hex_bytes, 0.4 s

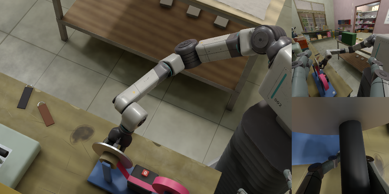R -93 1494 592, -45 83 -33, -86 -30 41, 0, tips 0 -3 144, 12 7 146, -12 6 146. L 352 993 314, -42 17 89, 91 7 42, 126, tips 0 75 145, 12 -74 147, -12 -74 147. Camera 2498, 3 86 50, 100 -4 0

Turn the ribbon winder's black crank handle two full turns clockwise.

971529521800800800FFC8008008008008008008008008008007FB804800800800000800800800800800800800800800
